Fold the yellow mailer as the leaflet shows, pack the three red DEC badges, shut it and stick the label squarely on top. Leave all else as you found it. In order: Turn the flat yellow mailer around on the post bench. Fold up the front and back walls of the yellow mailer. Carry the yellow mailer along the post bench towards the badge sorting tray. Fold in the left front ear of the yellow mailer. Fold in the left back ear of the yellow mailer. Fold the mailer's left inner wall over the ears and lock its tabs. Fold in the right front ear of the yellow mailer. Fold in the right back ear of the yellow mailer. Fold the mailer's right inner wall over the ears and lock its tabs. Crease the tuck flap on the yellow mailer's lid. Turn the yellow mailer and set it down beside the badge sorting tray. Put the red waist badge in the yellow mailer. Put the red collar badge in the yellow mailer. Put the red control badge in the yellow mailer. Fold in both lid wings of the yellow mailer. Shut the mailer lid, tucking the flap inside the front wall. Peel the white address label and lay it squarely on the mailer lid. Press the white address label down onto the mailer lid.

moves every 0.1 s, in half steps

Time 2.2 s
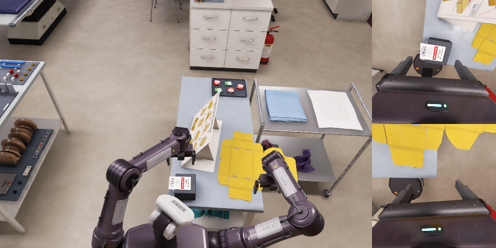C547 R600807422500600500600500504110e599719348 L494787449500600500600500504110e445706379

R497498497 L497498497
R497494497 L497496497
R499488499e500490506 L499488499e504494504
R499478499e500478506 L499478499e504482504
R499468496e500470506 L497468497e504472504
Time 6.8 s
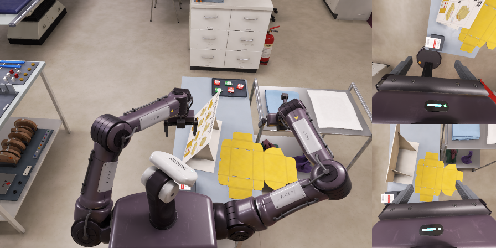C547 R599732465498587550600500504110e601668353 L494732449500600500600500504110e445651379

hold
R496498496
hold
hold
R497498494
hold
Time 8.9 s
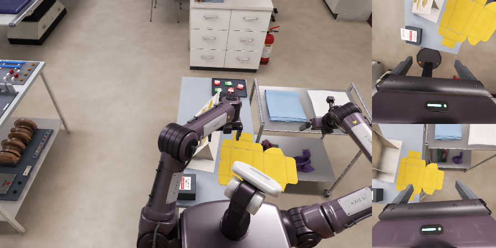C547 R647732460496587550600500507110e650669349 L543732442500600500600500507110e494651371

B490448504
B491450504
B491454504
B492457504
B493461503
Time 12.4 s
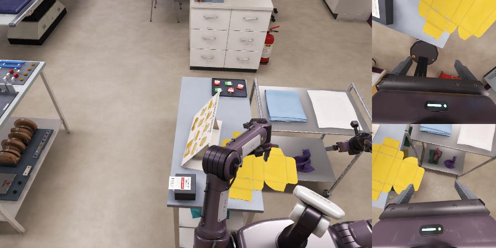C547 R684766461495582557597490523099e696696347 L575760431508599488596496527110e525671369

R496582510515478484460 L476546459477472492500
R493582507515480484460e514538511 L479544459479472490500
R487582504515480484463e511534511 L480540461479472490500
R483580500515480484500 L479538462479472490500
R482578499517480483500 L479538465480472489460
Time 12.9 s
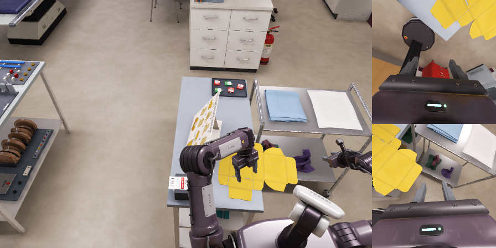C547 R682787463495575566589473537041e701706348 L570771422520594473586496550080e509678376

R480578494515478482500 L481536468480472489460
R480576486514478483500e507540513 L484532470482472490500
R483572483515478484500 L486532469482472490500
R487568476515480484500 L487530470480472489500
R490562473517480483500 L490528473480472489500
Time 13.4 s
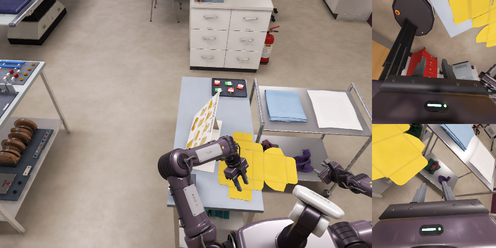C547 R677810460492565576572451550041e703718349 L566782413540584463567500574040e491690379

R491554469518478484500 L489526475480472489500
R496546467518480484500 L490526476480472489500
R497538466520482486500 L491524477480472489500
R497534466521482484500 L493522479480472489500
R496528465521482484500 L494518480480474489500
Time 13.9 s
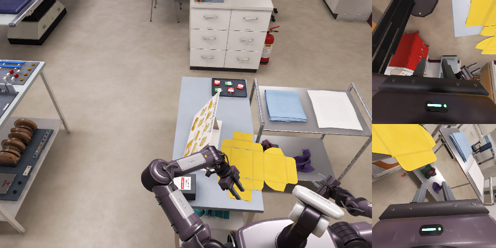C547 R676823452486552584553432551041e705729346 L564789407559571461545511589040e476704378

R494524466521484484500 L497518483480474489500
R493520468524488484500 L497518483480472489500
R489520466525490483500 L497516483479472487500
R481516470525490483500 L496514484479474487500
R477516472525492483500 L494514486479474487500
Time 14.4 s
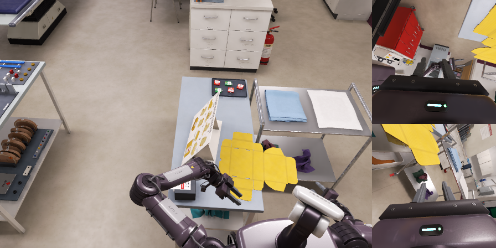C547 R673829443483535592536415539041e705745336 L564793403575556466523526594040e464717372

R472518475525496483500 L497512489479474487500
R465520476525500483500 L497510489479474487500
R457520478525504480500 L496510490479474487500
R449518480524506481500 L496510493479474487500
R439520485523510483500 L494512494477474489500
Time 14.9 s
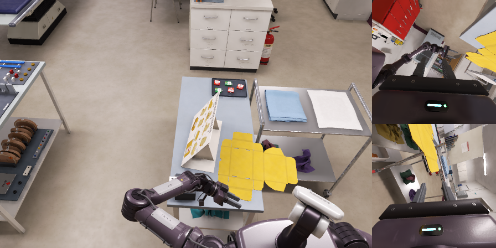C547 R663835438489517598522404519041e696767326 L563796402587542475505542590040e456728364

R431520488521514482500 L493512493477474489500
R425516491518516482500 L491510494477476486500
R421512495514518483500 L491510494477476486500
R419510496510520487500 L491512497476476487500
R419506499507520487500 L491512497476476487500
